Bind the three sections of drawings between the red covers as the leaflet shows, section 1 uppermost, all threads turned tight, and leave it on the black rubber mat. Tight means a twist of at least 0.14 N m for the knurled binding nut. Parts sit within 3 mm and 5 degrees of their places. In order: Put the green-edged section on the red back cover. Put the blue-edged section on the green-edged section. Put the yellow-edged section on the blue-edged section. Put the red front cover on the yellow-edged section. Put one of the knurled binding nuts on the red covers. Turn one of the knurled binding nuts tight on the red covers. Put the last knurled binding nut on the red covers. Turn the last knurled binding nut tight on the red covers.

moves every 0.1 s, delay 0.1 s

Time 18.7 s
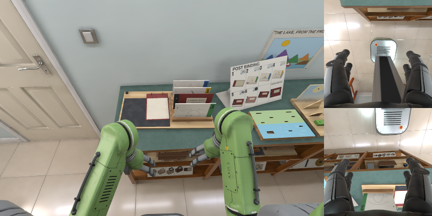C551 R547650302500600500400500498126t518426647i518574647m482574647r482426647e548614230 L472650292500600500600500503126t518574647i518426647m482426647r482574647e445614225

hold
B504499500
B513498499
L500500501 B525497499
B536495498
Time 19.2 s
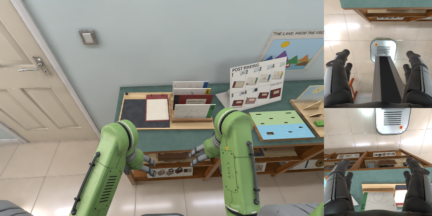C551 R547650303500600501400500498126t518426647i518574647m482574647r482426647e548615233 L472649293500600501600500503126t518574647i518426647m482426647r482574647e445614228

B546493498
B552492498
B554492498
B552492497
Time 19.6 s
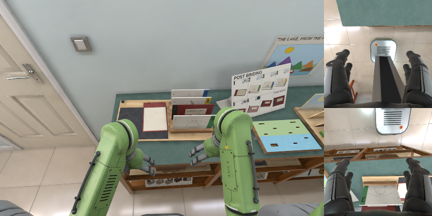C551 R547650303500600500400500498126t518426647i518574647m482574647r482426647e548615228 L472650292500600500600500503126t518574647i518426647m482426647r482574647e445614222

B547493497
B539495498
R499498495 B530496499
B518497499
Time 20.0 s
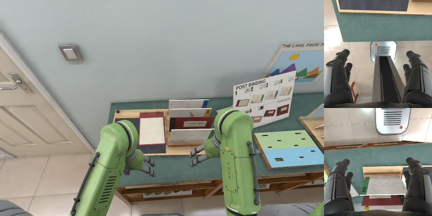C551 R547650301500600499400500498126t518426647i518574647m482574647r482426647e548614227 L472650291500600500600500503126t518574647i518426647m482426647r482574647e444613222

hold
hold
hold
hold
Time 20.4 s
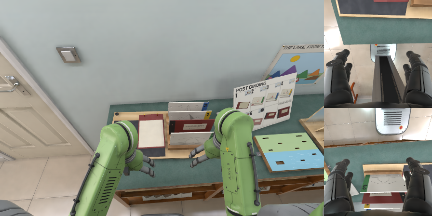C551 R547650302500600500400500498126t518426647i518574647m482574647r482426647e548614229 L472650291500600500600500503126t518574647i518426647m482426647r482574647e444613224

hold
hold
hold
hold
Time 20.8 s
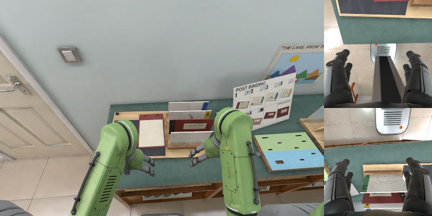C551 R547650302500600500400500498126t518426647i518574647m482574647r482426647e548614230 L472650292500600500600500503126t518574647i518426647m482426647r482574647e445613225

hold
hold
R500501499 L500501499
R500506500e500507500 L500506500e500507500
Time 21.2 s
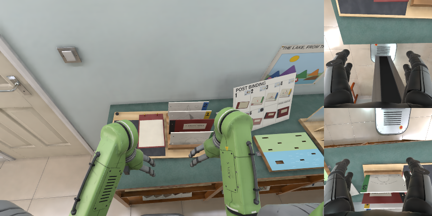C551 R547650302500600500400500498126t518426647i518574647m482574647r482426647e548615231 L472650292500600500600500503126t518574647i518426647m482426647r482574647e445614226

R500514500e500514500 L500514500e500514500
R500519500e500519500 L500519500e500519500
R500517500e500517500 L500517500e500518500
R500511499e500511500 L500511499e500511500
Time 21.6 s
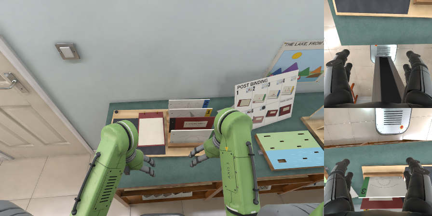C551 R547650302500600500400500498126t518426647i518574647m482574647r482426647e548614230 L472650292500600500600500503126t518574647i518426647m482426647r482574647e445613225

hold
hold
hold
hold
hold
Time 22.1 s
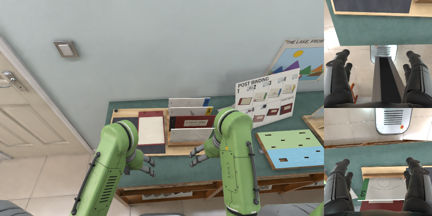C551 R547650302500600500400500498126t518426647i518574647m482574647r482426647e548615230 L472650292500600500600500503126t518574647i518426647m482426647r482574647e445614225

Lt500504498i500496498m500496498r500504498
Lt500513492i500487493m500487493r500513493
Lt500521486i500478487m500478487r500522487
Lt500522484i500477485m500477485r500523485
Lt500515488i500484488m500484488r500516488
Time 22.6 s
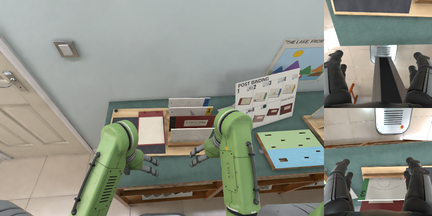C551 R547650302500600500400500498126t518426647i518574647m482574647r482426647e548615230 L472650292500600500600500503126t518591636i518410638m482410638r482590638e445614225

Lt500506494
hold
hold
R501499505500494500500t500502500i500498500m500498500r500502500 L501504511t500498502i500503502m500503502r500497502
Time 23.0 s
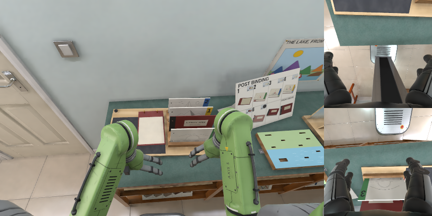C551 R547650302500600500400500498126t518426647i518574647m482574647r482426647e548615230 L472650292500600500600500503126t518601627i518400630m482400630r482600630e445614225

R502498511500487500500t500508500i500492500m500492500r500508500 L503508524t500495504i500505503m500505503r500495503
R503497518500480500500t500512500i500488500m500488500r500512500e500499518 L505513537
R504497524500474500500t500511500i500489500m500489500r500511500 L506517548500499500500t500499500i500501500m500501500r500499500
R505496527500470500500t500508499i500489499m500489499r500511499 L507519555t500497502i500506504m500506504r500494504
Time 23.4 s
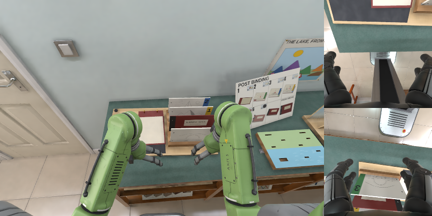C551 R548649308500600499403500474111t518437647i518563647m482563647r482437647e548613236 L474654305500600499600500503126t518596631i518404633m482404633r482596633e449615234

R505495528501469500500t500505500i500489500m500489500r500511500 L508518557t500498501i500501500m500501500r500499500e515507548
R506496527501469500500t500505500i500489500m500489500r500511500 L508519557i500499500m500499500r500501500
R505495526501468500500t500506500i500488500m500488500r500512500 L508519557
R505495526501468500500t500508500i500489500m500489500r500511500 L507519557503499499500i500499499m500499499r500501499
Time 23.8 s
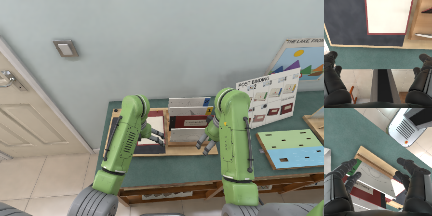C551 R550647322500600499430499428087t518446647i518548647m482548647r482452647e548611250 L477664332500600498600501503126t518594632i518404633m482404633r482596633e457619262

R505495527501469500500t500508500i500488500m500488500r500512500 L507519556
R505495527501468500500t500509500i500488500m500488500r500512500 L508519557502499500500
R505495526501468500500t500509500i500488500m500488500r500512500 L508518556502499500500
R505496525501471500500t500509500i500488500m500488500r500512500 L507517553
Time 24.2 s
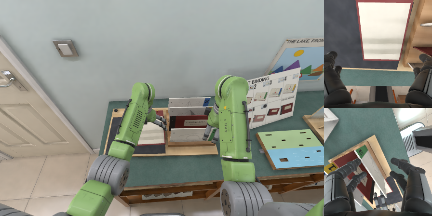C551 R553645332500600499467499406064t518455647i518536647m482536647r482464647e549608258 L480672354499600497600501505126t518594632i518406634m482406634r482594634e461618278

R504497522501474500500t500510500i500488500m500488500r500512500 L506516548
R503502515501481500500t500512500i500494500m500494500r500506500 L505512537503499499500
R501507508502489500500t500512500i500494500m500494500r500506500 L503507524
R500506501502495500500t500512500i500497500m500497500 L501503511
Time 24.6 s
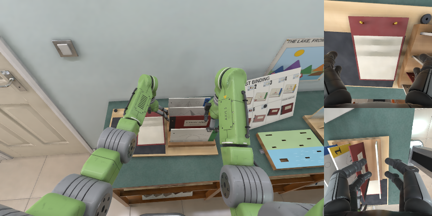C551 R554646341500600499500499400039t518469647i518524647m482524647r482476647e550605266 L483679372499600498600501506126t518594632i518406634m482406634r482594634e465610297

Rt500507498i500486496m500486496r500514496e500509504
Rt500502500i500499500m500499500r500501500 Lr500502499
Rt500502500
R499501501t500501501i500502502m500502502r500498502 L500500500501498500500
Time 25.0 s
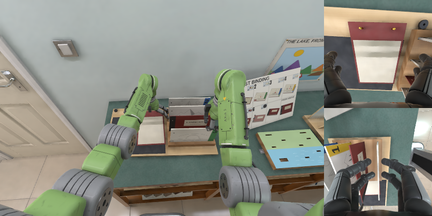C551 R554647342500600500503500400024t518477646i518517646m482517646r482483646e550607268 L483679375500600500600500506126t518594632i518406634m482406634r482594633e465609300

R498509501t500504500 L498499497500490500500
R496517500499500500500i500495499m500495499r500505499 L496499493500479500500
R497522500t500511497i500484494m500484494r500516494 L494498492501466501500r500502499
R498523501t500501500i500498499m500498499r500502499 L491496492501456501500r500501499
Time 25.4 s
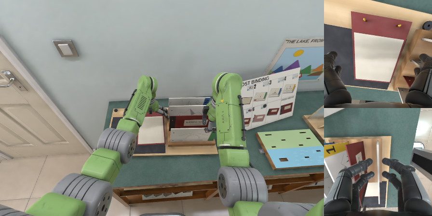C551 R553652343500600499503499400019t518481646i518516646m482516646r482484646e549610269 L483679372501600499597499523126t518594632i518406634m482406634r482596633e464611299

R499522502t500499501i500504501m500504501r500495501 L489496493500450501500
R499518501i500509503m500509503r500491503 L491501487499450500500
R499509499i500505502m500505502r500495502 L492499484500451500500r500500501
Rr500499501 L493497481500452500500r500501500
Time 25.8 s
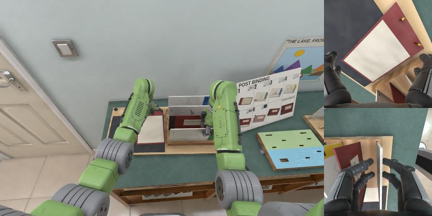C551 R553661342500600499503499400018t518482647i518517646m482517646r482483646e550615266 L479679366500600501559500581126t518594632i518406634m482406634r482595633e462617290

R500498496 L493496481499453500500r500499500
L492497482499454500500r500499500
L492498484499454500500
L492500485499454500500
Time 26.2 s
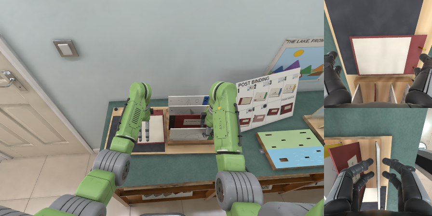C551 R553661342500600500503500400020t518482647i518518647m482518647r482483647e549616267 L476677360500600501491499600126t518594632i518406634m482406634r482595633e460623285

L492500485499454501500
L493499484499454501500
L493497484500455500500
L492497484500455500500
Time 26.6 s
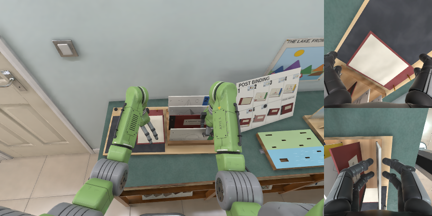C551 R553661342500600499503499400020t518482647i518518647m482518647r482483647e549616267 L473677353499600500428500569126t518594632i518406634m482406634r482595633e458628279

L492498484500456500500
L493499486499459500500
L495499489499468500500
L497500492500477500500
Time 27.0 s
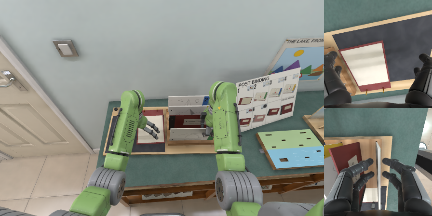C551 R553661342500600499503499400020t518482647i518518647m482518647r482483647e550616267 L470676347500600500401500512126t518594632i518406634m482406634r482595633e456632274

L498500495500488500500
hold
hold
hold
hold
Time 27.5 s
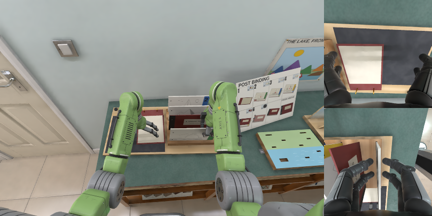C551 R553661342500600499503499400020t518482647i518518647m482518647r482483647e549616267 L469676345500600500400500497126t518594632i518406634m482406634r482595633e456633272

hold
R499499498
L500499498
hold
R500499499
hold
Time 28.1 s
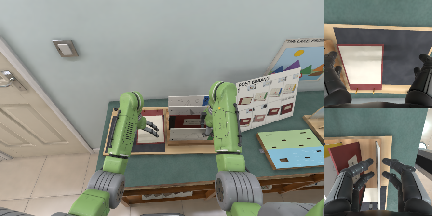C551 R553661342500600499503499400020t518482647i518518647m482518647r482483647e549616267 L469676345500600500400500497126t518594632i518406634m482406634r482595633e456633272

R500499499t500503500i500496500m500496500r500504500 Lt500500501i500501500m500501500r500498501
Rt500505500i500494500m500494500r500506500 Li500504503m500504503r500496503
Rt500505500i500494500m500494500r500506500 Lt500494504i500513507m500513507r500487507
Rt500505500i500494500m500494500r500506500 Lt500499501i500502501m500502501r500498501
Rt500505500i500494500m500494500r500506500 Li500496498m500496498r500503498
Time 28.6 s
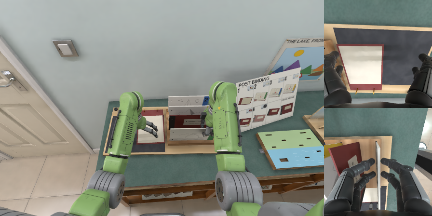C551 R553661342500600499503499400011t518487647i518513647m482513647r482487647e549616267 L469676345500600499400500497126t518593633i518411637m482411637r482590636e456633272

Rt500505500i500494500m500494500r500506500 Lt500502499i500493496m500493496
R500498499t500505500i500497499m500494499r500502499 L498498499500500501500
R500487499t500506497i500489495m500489495r500511495 L493493494503502504500
R497475499t500518490i500471483m500472483r500529483 L488486488506504508500
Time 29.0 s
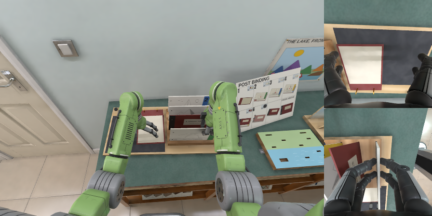C551 R553661342500600499503499400002t518491647i518509648m482509648r482491648e549616267 L469676345499600499400499497126t518593634i518408635m482408635r482592635e456633272

R484469498t500529481i500458469m500458468r500542469 L481478482508505512500
R469469496t500531478i500456464m500456463r500545463 L476473478510506515500
R456477496i500456465m500456464r500544465 L474472476512507517500
R448487497t500530479 L474473477512507518500
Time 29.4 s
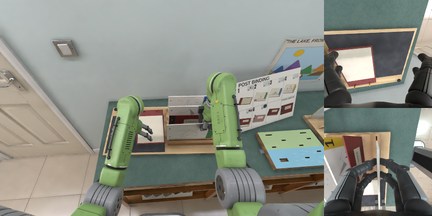C551 R546649341500600500503500400000t518493646i518507646m482507647r482493646e547609267 L460668339484598512401483503126t518593634i518407634m482407634r482593634e455634260

R445492498r500543465 L477475480511507519500
R445492498 L482478484511507519500
R446492498 L488481489512507518500
R446491497 L492484493512507518500
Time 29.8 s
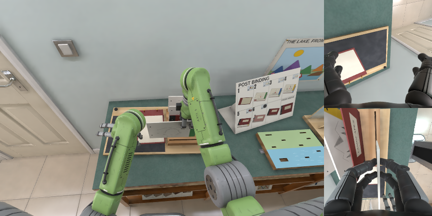C551 R520644341501600499503499400000t518494646i518507646m482507647r482493646e538606271 L450655330459584535412453509126t518593634i518407634m482407634r482593634e452637242

R446491498 L498488497512507518500
R447491501501498500500e476487512 L503491500513507518500
R455491510502493497500e475479516 L509495505513507518500
R465491519503487495500e475478519 L514498510512508518500
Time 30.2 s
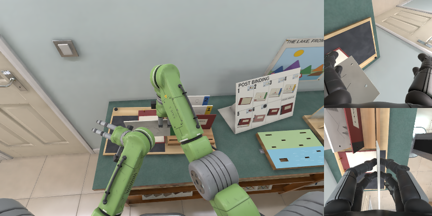C551 R499641341502600499504499400000t518494646i518507646m482507647r482493646e530603275 L449650330445566552426433507126t518593634i518407634m482407634r482593634e449639235

R477493525503484494500 L519502515512508517500
R486494528503483494500 L524505518513508517500
R491494528504483493500 L529506521513508517500
R493494527504483493500 L531508522512508517500
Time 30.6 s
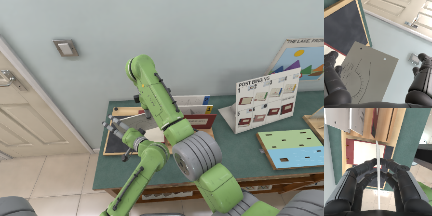C551 R488638351512599504526500403000t518494646i518507646m482507647r482493646e520594284 L456650337438539568447415500126t518593634i518407634m482407634r482593634e449642235

R493494526504483493500 L530508522512508517500
R493494526504483494500 L528508521511508516500
R494496521503487495500 L522507516509506512500
R496497514503491497500 L516504511506505508500
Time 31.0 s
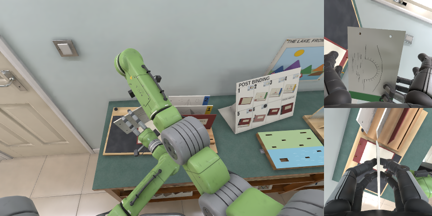C551 R484636363521597512549500413000t518494646i518507646m482507647r482493646e513588291 L469652347439509579470405488126t518593634i518407634m482407634r482593634e455644241

R499498506502495499500 L508501505503503504500
R501498501501498500500 L502500500
hold
hold
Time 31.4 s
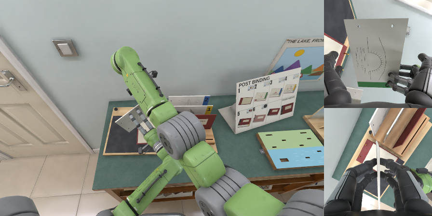C551 R483635367523596516557500418000t518494646i518507646m482507647r482493646e511587293 L473653350442500582477404484126t518593634i518407634m482407634r482593634e457644243

hold
hold
hold
R502499499
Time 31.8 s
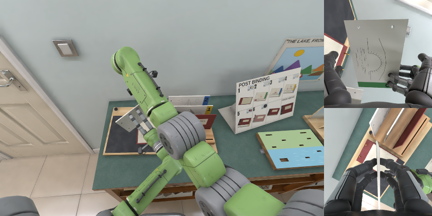C551 R483636367523596516557500418000t518494646i518507646m482507647r482493646e511587293 L473654350442500582477404484126t518593634i518407634m482407634r482593634e457644243

R502499499
hold
hold
L497501509503500500500t500495504i500505503m500505503r500495503
